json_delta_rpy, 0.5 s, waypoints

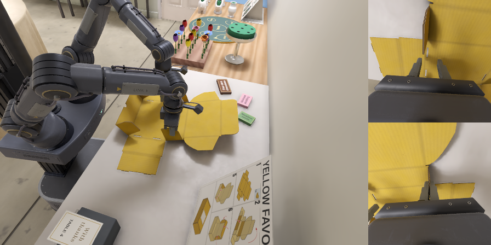R 563 -119 63, -1 0 -100, -1 -100 0, 2. L 488 100 50, 0 0 -100, -1 -100 0, 40. Base. Camera 632 -644 686, -4 68 -73, 99 11 6

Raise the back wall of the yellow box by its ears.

{"right": {"position": {"x": -24.1, "y": 0.5, "z": 5.9}, "rotation": {"roll": -0.5, "pitch": -21.9, "yaw": 0.2}, "grip": 0.00}, "left": {"position": {"x": 27.6, "y": 12.1, "z": 11.8}, "rotation": {"roll": 0.2, "pitch": 8.1, "yaw": 0.0}}, "base": {"forward": 0.0, "left": 0.1, "turn_left": 0.0}}
